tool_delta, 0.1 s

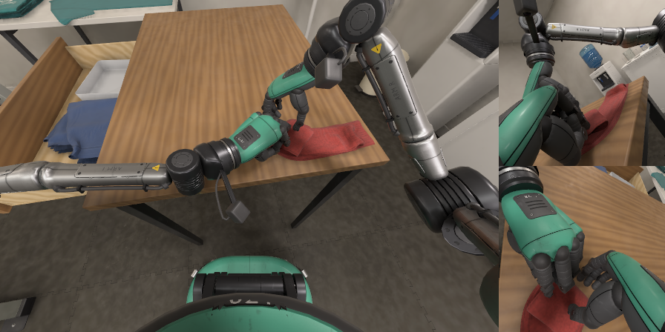R 84 302 295, 17 98 -9, -88 19 44, 38, tips 15 20 124, 21 74 126, 4 73 125, -12 74 122, -27 76 110. L 80 313 245, 58 70 41, -57 71 -41, 0, tips 21 -44 81, 17 -48 125, 6 -44 74, -10 -40 66, -22 -39 60. Base. Head 0 46. Camera 1185, 0 86 51, 100 0 0

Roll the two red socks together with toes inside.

R500503518503500500501t500499500i500500500l500500500 L500500500t500500500i500500500m500501500r500500500l500500500 B500500500 E500499
